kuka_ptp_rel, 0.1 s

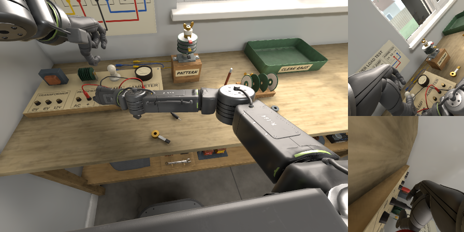R joints 70 7 -91 83 2 -25 1, 578 200 66, 89 25 -38, -24 97 9, 14, tips 14 21 91, 14 58 91, 5 37 63, -8 34 55, -18 33 50. L joints 145 48 -123 126 78 -52 67, 487 120 281, 23 -7 -97, -92 29 -24, 17, tips 14 -18 91, 14 -58 91, 5 -36 63, -9 -34 56, -18 -33 50. Torso joints 624. Base. Camera 126 -9 484, 58 -9 -81, -15 -99 0

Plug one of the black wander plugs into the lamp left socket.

R: PTP_REL {A1 1.80, A2 3.67, A3 0.21, A4 5.04, A5 1.88, A6 -1.91, A7 -0.15}
R: GRIP(14.4)
L: GRIP(10.9)
L: SET_thumb({thumb_x -0.2, thumb_y -3.8, thumb_z -1.8})
L: SET_index({index_x 1.4, index_y 6.0, index_z -2.0})
L: SET_middle({middle_x -0.4, middle_y -0.1, middle_z -1.8})
L: SET_ring({ring_x 0.0, ring_y 0.0, ring_z -0.9})
